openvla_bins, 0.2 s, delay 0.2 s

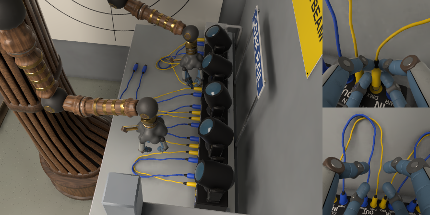R -31 161 1385, 7 56 82, 66 -64 38, 43, tips 0 -31 179, 32 0 179, 1 31 179, -31 0 179. L 175 -132 1701, 11 83 55, -62 -38 69, 21, tips 0 18 178, 17 0 178, 1 -22 178, -19 4 177. Base. Camera 1391, 2 -57 -82

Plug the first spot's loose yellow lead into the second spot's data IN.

128 128 128 128 128 128 56 128 128 128 128 128 128 128 128 128 128 128 128 128 128 128 125 139 111 2 128 125 125 124 128 123 128 133 123 133 128 123 128 128 128
